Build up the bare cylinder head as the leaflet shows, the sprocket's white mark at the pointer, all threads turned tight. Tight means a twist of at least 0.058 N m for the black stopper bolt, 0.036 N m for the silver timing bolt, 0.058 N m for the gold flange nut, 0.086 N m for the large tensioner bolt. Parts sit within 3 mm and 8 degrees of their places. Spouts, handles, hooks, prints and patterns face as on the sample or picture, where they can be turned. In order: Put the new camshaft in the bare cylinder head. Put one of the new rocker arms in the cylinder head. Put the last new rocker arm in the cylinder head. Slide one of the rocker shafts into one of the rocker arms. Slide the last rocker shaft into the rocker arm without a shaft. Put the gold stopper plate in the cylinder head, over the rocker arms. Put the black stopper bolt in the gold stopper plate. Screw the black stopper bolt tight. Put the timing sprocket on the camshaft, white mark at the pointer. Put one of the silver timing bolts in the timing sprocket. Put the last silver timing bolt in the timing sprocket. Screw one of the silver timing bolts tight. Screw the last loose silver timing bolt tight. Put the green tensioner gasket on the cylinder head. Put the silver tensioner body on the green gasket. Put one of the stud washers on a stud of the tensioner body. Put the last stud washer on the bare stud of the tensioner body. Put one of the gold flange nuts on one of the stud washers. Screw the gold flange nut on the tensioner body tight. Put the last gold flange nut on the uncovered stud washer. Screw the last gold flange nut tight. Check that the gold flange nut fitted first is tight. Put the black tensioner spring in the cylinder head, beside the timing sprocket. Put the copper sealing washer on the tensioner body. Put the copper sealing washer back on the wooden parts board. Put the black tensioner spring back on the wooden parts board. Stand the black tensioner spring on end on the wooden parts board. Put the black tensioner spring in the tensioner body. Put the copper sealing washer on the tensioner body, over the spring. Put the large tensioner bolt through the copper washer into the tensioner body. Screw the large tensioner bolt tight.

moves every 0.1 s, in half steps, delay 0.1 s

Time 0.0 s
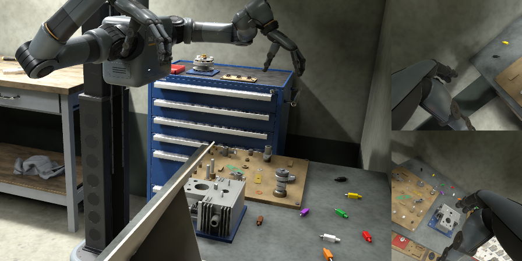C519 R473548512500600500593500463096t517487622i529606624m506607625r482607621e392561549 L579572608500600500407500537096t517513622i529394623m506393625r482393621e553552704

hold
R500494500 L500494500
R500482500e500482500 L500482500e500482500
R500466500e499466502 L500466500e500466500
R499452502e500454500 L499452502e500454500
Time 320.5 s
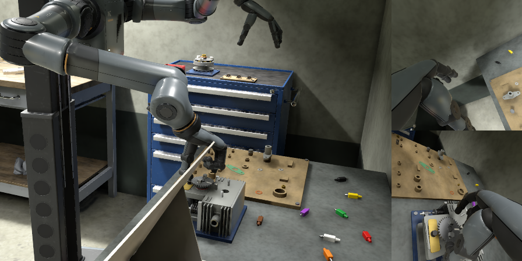C519 R512612477501600500586499552038t517509615i527583616m506544575r487540566e410540482 L555548595500600500400500509096t517513622i529394623m506393625r482393621e502529680

R500510500
R498516499
R501520498499500502500e507504500
R501518498
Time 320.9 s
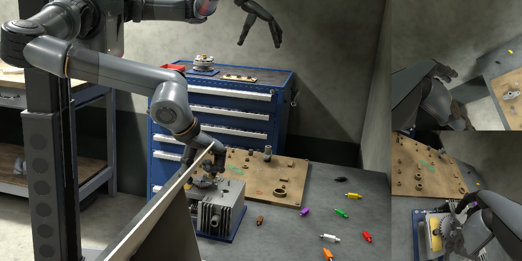C519 R512615477500600500586500552038t517509615i527583616m506544575r487540566e410541483 L555548595500600500400500509096t517513622i529394623m506393625r482393621e502529680

R500512500t500502497i500498497
R499510502t500502500i500498500
R500508500t500505499i500495499m500500498r500500498
R500508500t500504494i500496494m500500501r500500501
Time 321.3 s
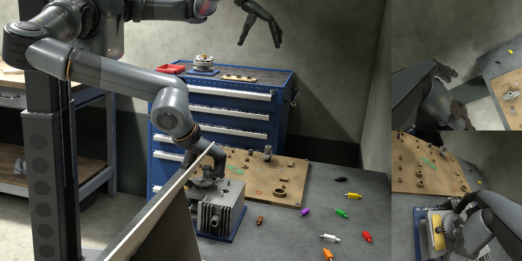C519 R512618477500600500586501552035t517511614i527582615m506544575r487540566e411542483 L555548595500600500400500509096t517513622i529394623m506393625r482393621e502529680

R500508500i500500498m500500501r500500501
Rt500499501i500502501
Rt500500504i500498502m500500499r500500499
R499498502500496500500t500504503i499494500m500500497r500500497
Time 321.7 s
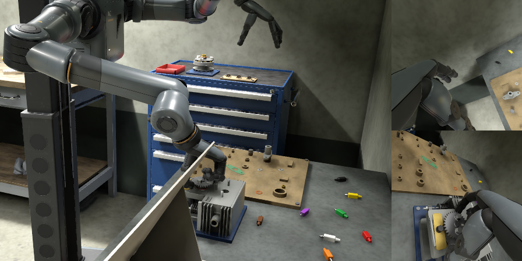C519 R512619477500600500586500552033t517513611i527581614m506544575r487540567e411543483 L555548595500600500400500509096t517513622i529394623m506393625r482393621e502529680

R499500502500492500500t501507498i500492497
R500500500500484500500m500500497r500500497
R500500500500478500500m500500497r500500497
R502500501500474500500m500500497r500500497
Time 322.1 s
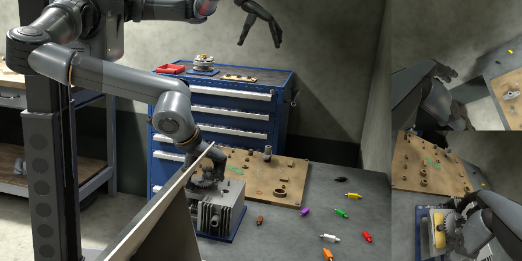C519 R512619477500600500581500559030t517515611i527578613m506544571r487540563e412545483 L555548595500600500400500509096t517513622i529394623m506393625r482393621e502529680

R500498503500474500500t500505499m500500497r500500497
R499498502500480500500m500500497r500500497
R500500500500486500500t501504500i500496499
R500498500t501501500i500498500m500500501r500500501
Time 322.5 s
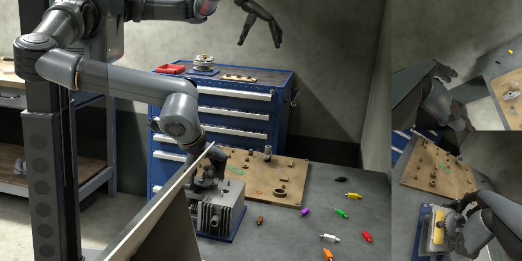C519 R512620477500600500570500571030t517515611i527578612m506544567r487540559e416548484 L555548595500600500400500509096t517513622i529394623m506393625r482393621e502529680

R500494500t500500501i500500501
R498492499t500499502i500501502
R497488500t500499502i500501503
R499488502t500498503i500501503
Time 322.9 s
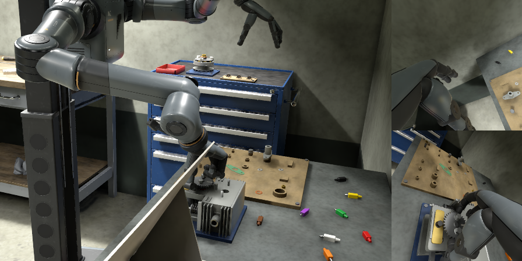C519 R512619477500600500569500573032t517513613i527581614m506544569r487540561e417549484 L555548595500600500400500509096t517513622i529394623m506393625r482393621e502529680

R500490500
R500488500
R500482500
R500478500m500500502r500500502
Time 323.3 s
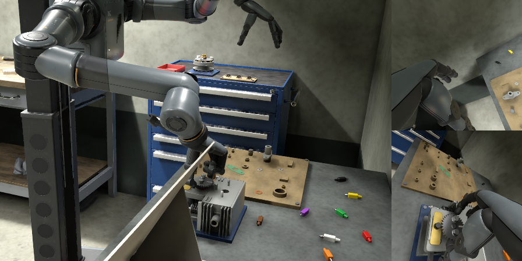C519 R512616477500600500569500573034t517511615i527581617m506544569r487540561e416547483 L555548595500600500400500509096t517513622i529394623m506393625r482393621e502529680

R499478502t500499500i500501500m500500504r500500504
R499486502t500498500i500502500m500500504r500500504
Rm500500503r500500503
Rm500500502r500500502
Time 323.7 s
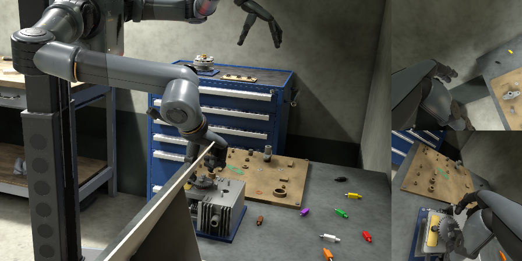C519 R512612477500600500569500573036t517510615i527583617m506544573r487540565e416545483 L555548595500600500400500509096t517513622i529394623m506393625r482393621e502529680

hold
Rm500500501r500500501
R500494500
R500490500500502500500t500502497i500498497
R500488503501514498500t501507492i500493492e488478496
R500488507503530500500t500511493i499489493
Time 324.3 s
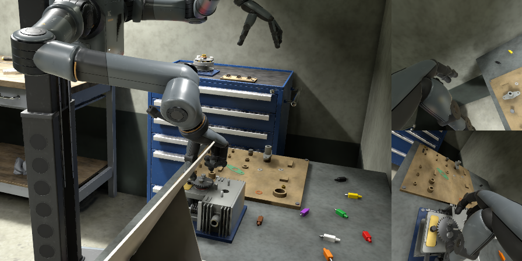C519 R512611477500600500569500572036t517510614i527582616m506544575r487540566e415545483 L555548595500600500400500509096t517513622i529394623m506393625r482393621e502529680

R499492512504544498500t500510496i499490496
R501498513504554498500t500510499i499490499
R500506510503558495500t500510500i499488500
R501510508503556495500i499495500
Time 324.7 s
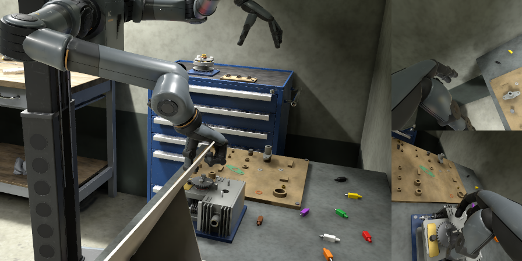C519 R512610479501600502588498548017t517522608i526569609m506544575r487540566e409536482 L555548595500600500400500509096t517513622i529394623m506393625r482393621e502529680

R500510507502542497500t500505500i499495500
R501506506502526497500t500499500i500499500e508450503
R500504503501514498500t500496499i499495499m500500499r500500499
Rt500499500i500499500m500500501r500500501
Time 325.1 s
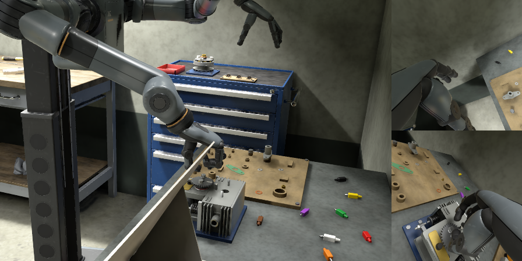C519 R513612480504600502598495519006t517530608i525562609m506544575r487540566e408524483 L555548595500600500400500509096t517513622i529394623m506393625r482393621e502529680

Rt500504500m500500501
Rt500504500r500500501
Rt500501499i500498499m500500499r500500499
Rt500501500i500500499m500500499e484532498
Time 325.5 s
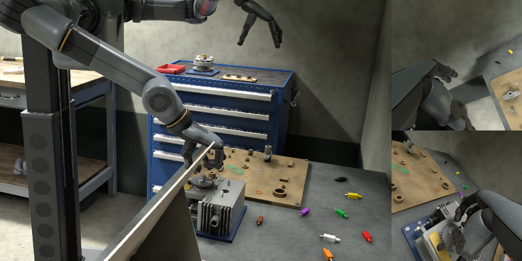C519 R513612480505600502599495516005t517531608i525560609m506544575r487540567e409522483 L555548595500600500400500509096t517513622i529394623m506393625r482393621e502529680

Rt500501499i500498499e467564499
Rt500502500i500501501e466578503
R500498500t500501500m500500501r500500501e471574506
Re478578511
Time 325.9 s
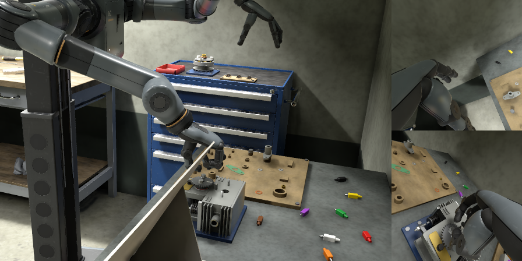C519 R513612480504600502599495516003t517532607i525559608m506544574r487540566e404533483 L555548595500600500400500509096t517513622i529394623m506393625r482393621e502529680

Re481582516
Re485582521
Re492584526
Re496580529
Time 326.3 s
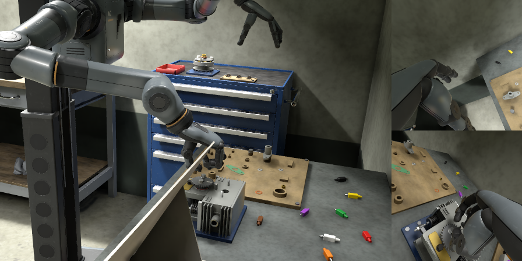C519 R513612480504600503599495516003t517532607i525560609m506544575r487540567e400550486 L555548595500600500400500509096t517513622i529394623m506393625r482393621e502529680

Re502568528
hold
hold
R500500500500500500500
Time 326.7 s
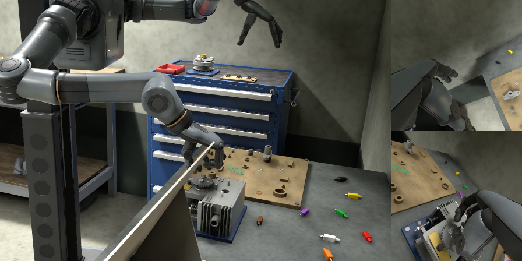C519 R513612480505600503599495516003t517532607i525560609m506544575r487540567e400564491 L555548595500600500400500509096t517513622i529394623m506393625r482393621e502529680

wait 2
R499502502
R499506502
R497512500
R498514499
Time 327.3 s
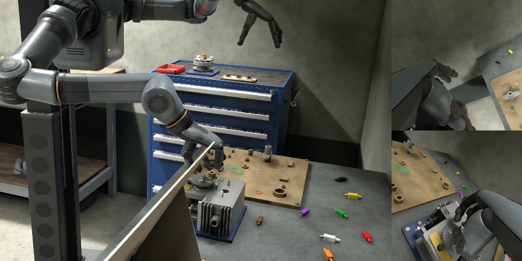C519 R513612481505600503599495516003t517532607i525560609m506544575r487540567e400564491 L555548595500600500400500509096t517513622i529394623m506393625r482393621e502529680

R498512499
R500508500
hold
R500502500
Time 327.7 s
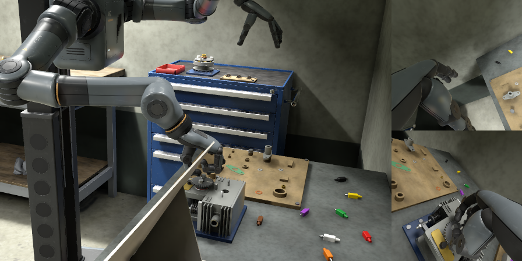C519 R512615480505600503599495516003t517532607i525560609m506544575r487540567e400564492 L555548595500600500400500509096t517513622i529394623m506393625r482393621e502529680

hold
hold
R500504500500460500500t500502500i500497500e526496491
R502504501500424500500t500505500i499495500
R504500501501440498500i500497500
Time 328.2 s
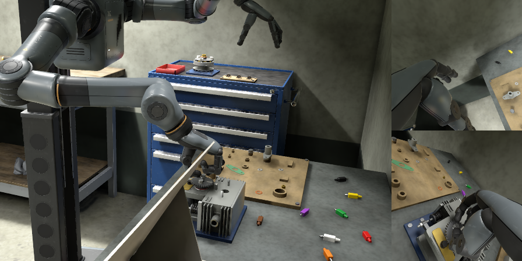C519 R512616480504600503596496526003t517532607i525560609m506544575r487540567e401564491 L555548596500600500400500509096t517513622i529394623m506393625r482393621e502529680

Rt500501500i500501499
R499500502500498500500t501501499i500497498m500500499r500500499
R499498502500508500500t501504497i500494497m500500497r500500497
R498500499500542500500
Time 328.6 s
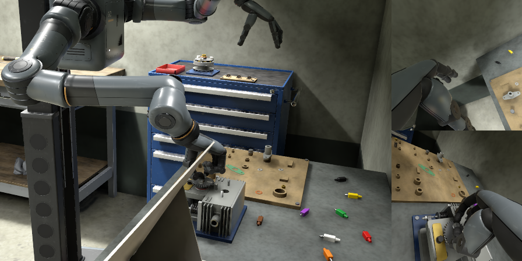C519 R513616481504600504586495550000t517535608i525558609m506544575r487540567e407563490 L555548595500600500400500509096t517513622i529394623m506393625r482393621e502529680

R497502498499576502500t501502499i500497499m500500497r500500497e446506514
R496500499500592500500t501503499i500496498m500500497r500500497
R497500500501596498500m500500497r500500497e465550539
R499500502501600498500t501505498i500495497m500500497r500500497
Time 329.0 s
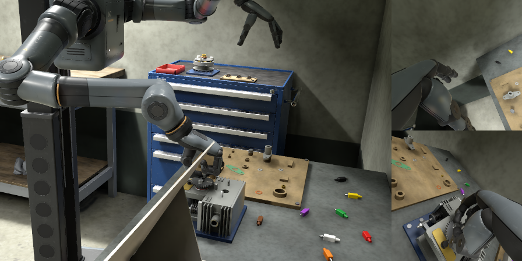C519 R512616480504600502600496507000t517535607i525557609m506544571r487540563e399565492 L555548596500600500400500509096t517513622i529394623m506393625r482393621e502529680

R499500502500602500500i500494497m500500497r500500497
R498500499498606499500t501506497i500493496m500500497
R498500499498608499500m500500497r500501497
R497500500499606502500m500500497
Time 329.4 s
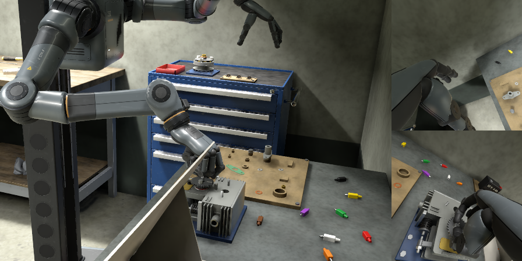C519 R512616480505600499577495437000t517535607i525557609m506544567r487540559e400581504 L555548595500600500400500509096t517513622i529394623m506393625r482393621e502529680

R497500500499606502500
R500498500499580502500t501503499i500497499m500501500r500500501
R500496500499536502500t500501500i500501500m500500502r500499501
R498496499t500499500
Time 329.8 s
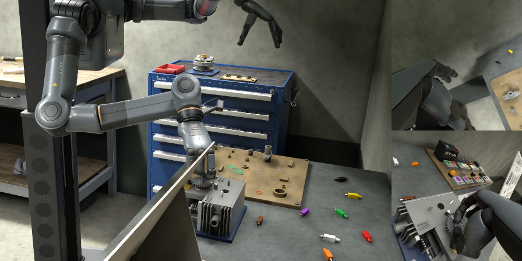C519 R511616481503600496518495402000t517534607i525556609m506544565r487541557e417592513 L555548596500600500400500509096t517513622i529394623m506393625r482393621e502529680

Rt500498500i500503500
R500498497500472500500e471486482
R501500498500430500500
R501500498500402500500
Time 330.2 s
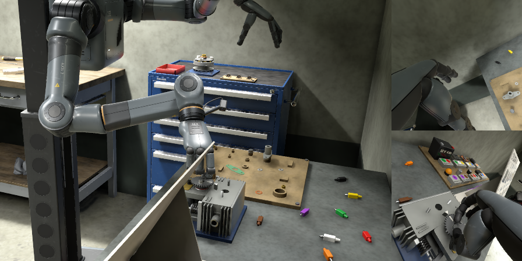C519 R511615480503600495521495402002t517532607i525559609m506544566r487540558e416591512 L555548596500600500400500509096t517513622i529394623m506393625r482393621e502529680

R500500500500394500500t501500499
R502498501500392500500t501500500i500501500m500500501r500500502
R502498501501390498500t500501500m500500504r500500505
R504498501501396498500m500500506r500499506
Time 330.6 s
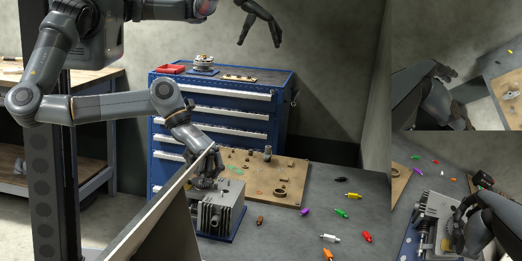C519 R511616480504600499582496443003t518532607i525559609m506544567r487540559e400580503 L555548595500600500400500509096t517513622i529394623m506393625r482393621e503529680

R503498500501400498500m500500506r500500505
R503498500501402498500t500504501i500495500m500500505r500500504
R503500500501404498500t500504501e549458466
R504498501501418498500t500504500i500499500
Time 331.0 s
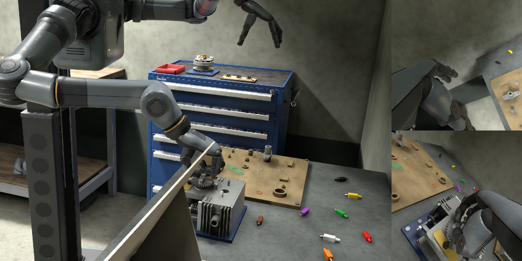C519 R512616480504600502599496514001t517534607i525559609m506544574r487540565e399562491 L555548595500600500400500509096t517513622i529394623m506393625r482393621e502529680

R502498501501452498500t500500499i500499499
Rt501503498i500496498m500500498r500500499
R499500502t501506497i499493497m500500497r500500497
R499500502500502500500t501507497i499493496m500500497
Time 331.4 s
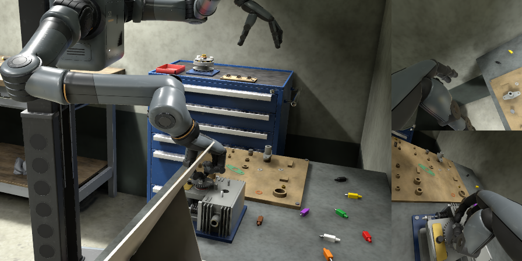C519 R513616481504600504586495551000t517535607i525557609m506544575r487540566e407561489 L555548595500600500400500509096t517513622i529394623m506393625r482393621e502529680

Rt501507497i499493496m500500497r500500497
R500500500502514501500m500500497r500500497
R498500499502548501500m500500497r500500497
R497502498500576500500m500500497r500500497
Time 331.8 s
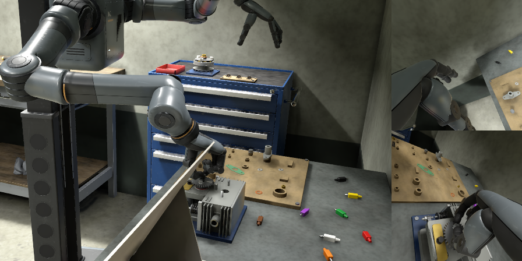C519 R513616481503600505588495547000t517536607i525556609m506544571r487540562e406561489 L555548595500600500400500509096t517513622i529394623m506393625r482393621e502529680

R494502501500588500500e453520521
R496502502500590500500m500500497r500501497
R499500502498596499500
R500500500498600499500t502507497m500500497
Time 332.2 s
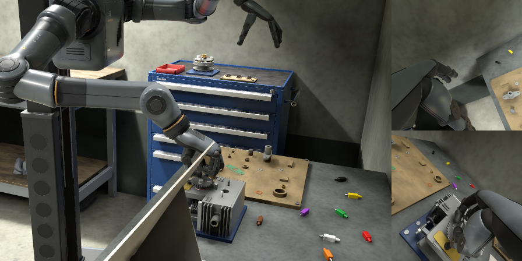C519 R512616480504600502599496488000t516536607i525557609m506544567r487540559e397565493 L555548596500600500400500509096t517513622i529394623m506393625r482393621e502529680

R498500499498606499500m500501498r500501499
R498500499498606499500
R500500500498608499500
R500500500500608500500m500500499r500501499
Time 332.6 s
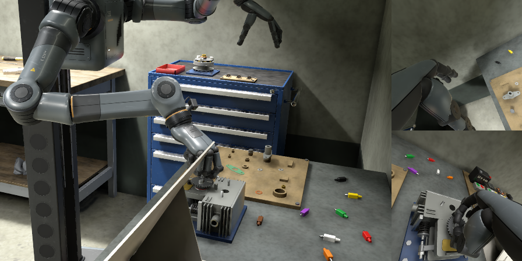C519 R511616480505600498564495423000t517536607i525556609m506545564r487542557e403582504 L555548596500600500400500509096t517513622i529394623m506393625r482393621e502529680

R500500500499580502500t501503498i500497498
R500498500499536502500t500501500i500501500m500500501r500499500
Rt500499500i500502500m500500501r500499501
R498496499t500499500i500503500
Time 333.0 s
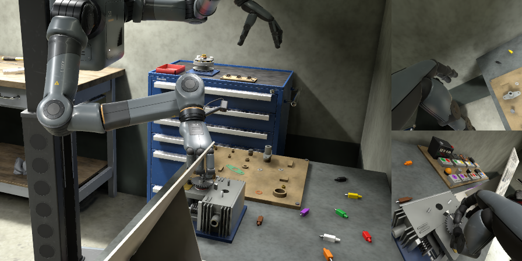C519 R511616481503600495514495401000t516535607i525556608m506545564r486542556e417590511 L555548596500600500400500509096t517513622i529394623m506393625r482393621e502529680

R500498497500472500500t500498499i500503500
R501498498500430500500e431468466
R501500498499402502500
R500500500500392500500t501499500
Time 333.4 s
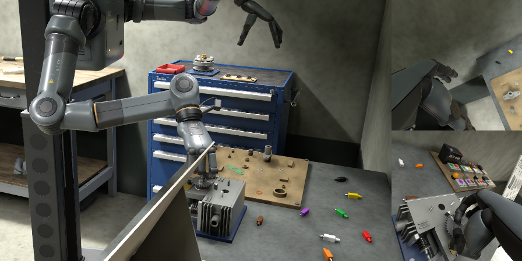C519 R512615480504600496537495407003t516533607i525560609m506545564r487542557e411587508 L555548596500600500400500509096t517513622i529394623m506393625r482393621e502529680

R500500500500392500500
R502498501501392498500t501500500m500499502r500500502
R504498501501396498500m500499505r500499505
R503498500501402498500m500499507r500499505
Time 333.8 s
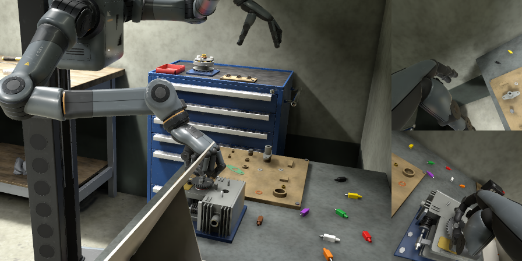C519 R512616480505600500592496460004t517532607i525560609m506544565r487542558e397573498 L555548595500600500400500509096t517513622i529394623m506393625r482393621e503529680

R503498500501420498500m500500506r500499506
R503496500501456498500t500500501m500500505
Rr500500503
hold
